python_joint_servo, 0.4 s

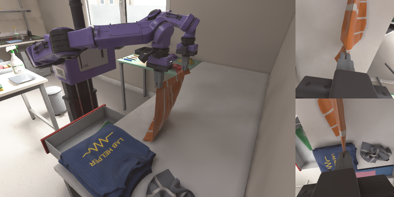R joints 111 6 77 54 -28 -115 -7, 594 -26 1120, 0 1 -100, 100 3 0, 3. L joints 125 34 57 75 -26 -106 -23, 586 230 1119, 0 0 -100, -100 -3 0, 2. Torso joints 778. Base. Camera 935 -549 1416, -52 69 -50, 79 61 0
right.servo_j([1.936, 0.106, 1.351, 0.936, -0.497, -2.015, -0.131])
right.gripper.move(0.003)
left.servo_j([2.187, 0.585, 0.991, 1.305, -0.455, -1.842, -0.396])
left.gripper.move(0.002)
torso.move(0.778)
base.move(0.000, 0.000, 0.000)

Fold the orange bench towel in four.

right.servo_j([2.015, 0.000, 1.352, 0.692, -0.323, -2.223, -0.123])
right.gripper.move(0.000)
left.servo_j([2.256, 0.485, 0.989, 1.127, -0.278, -2.023, -0.377])
